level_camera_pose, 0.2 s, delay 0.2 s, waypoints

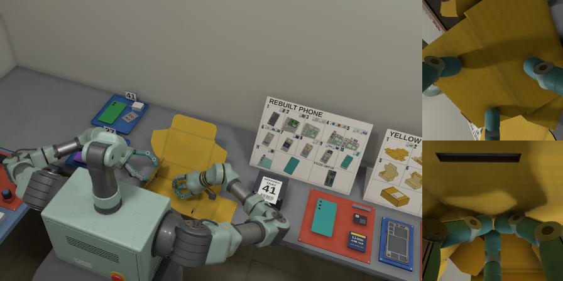R -55 1335 1063, -67 70 25, -63 -35 -70, 6, tips 0 -9 143, 7 6 144, -13 7 146. L -170 1263 1073, 83 46 -31, -43 89 16, 72, tips 0 44 147, 38 -22 146, -38 -22 147. Base. Camera 2151, 4 71 71, 100 -6 0
R486834516433570525437465430006t500500500i500500500m500500500 L458816518583546469457589516072t500500500i500500500m500500500 B500500500

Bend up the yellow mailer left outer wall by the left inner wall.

R486836515434571524437464431014t500493504i506501502m500499500 L446810522572564474440577522048t500493499i491504498m509506498
